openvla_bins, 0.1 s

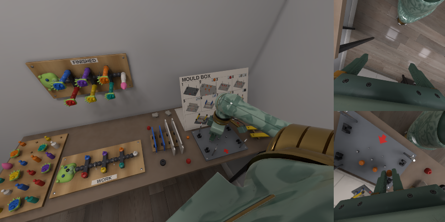R 221 124 597, -2 72 69, -49 60 -63, 15. L -463 451 180, 0 70 71, 47 63 -62, 110. Base. Head -36 44. Camera 579, 0 -72 -70

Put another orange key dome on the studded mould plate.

136 134 132 128 128 128 23 128 128 128 128 128 128 255 128 128 128 128 128
